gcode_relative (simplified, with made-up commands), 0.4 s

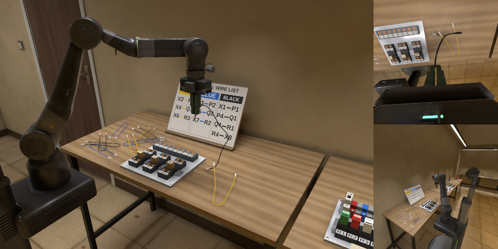R 437 -443 304, -7 0 -100, -3 -100 0, 5. Base. Camera -372 -1022 677, 73 56 -39, 59 -80 -5

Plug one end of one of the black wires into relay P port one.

G91 G1 X-7.5 Y-3.0 Z51.4 A-0.2 B-7.8 C19.0 S0.0
